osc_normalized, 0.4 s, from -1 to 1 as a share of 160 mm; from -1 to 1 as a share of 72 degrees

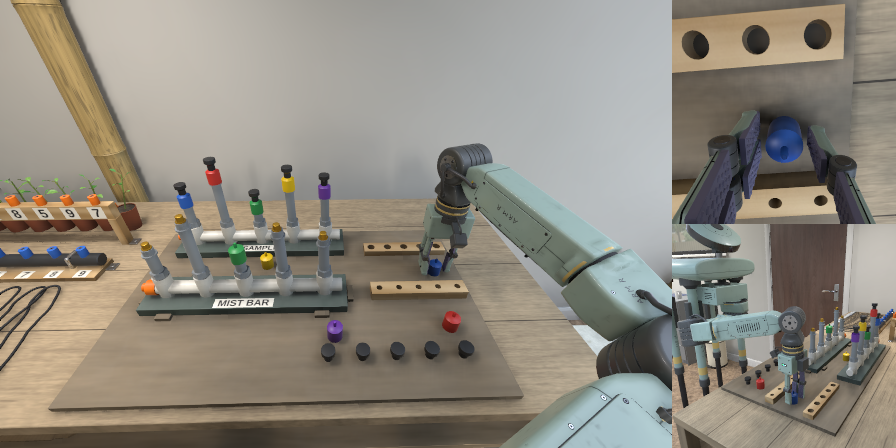R 717 -229 39, 0 0 -100, -6 -100 0, 40. Base. Head 0 35. Camera 244 0 488, 81 0 -58, 0 -100 0

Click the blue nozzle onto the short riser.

[-0.001, 0.000, 0.003, 0.000, 0.000, 0.000, 0.72, 0.000, 0.000, 0.000, 0.000, 0.000]
